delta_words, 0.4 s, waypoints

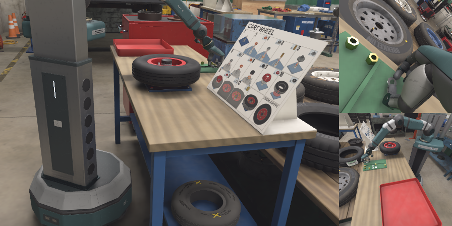R 285 447 1748, 1 100 0, 98 -1 20, 7, tips 18 29 107, 18 59 109, 6 43 66. Base. Camera 1261, 2 39 92, 100 -5 0

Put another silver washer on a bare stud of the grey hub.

R right 1 up 71 tipaway 0 close 7t499502498i501495497m500501498 B500500500
